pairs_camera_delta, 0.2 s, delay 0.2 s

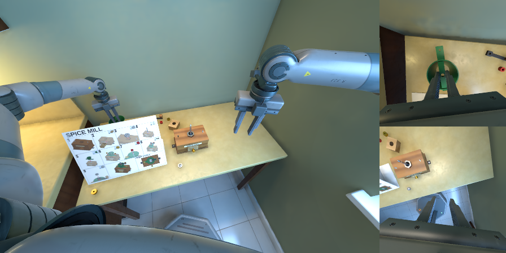R 213 16 508, 0 66 75, 98 13 -11, 44. L -482 -40 834, -1 66 75, 89 -34 31, 18. Base. Camera 713, 0 -66 -75

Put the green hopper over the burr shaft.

R: position x=-1 y=+0 z=+0 rotation rx=+0.0 ry=+0.0 rz=+0.0 | L: position x=+112 y=-44 z=-14 rotation rx=+0.0 ry=-11.6 rz=-13.8 grip=-17 | base forward=+0 left=+0 turn_left=+0.0
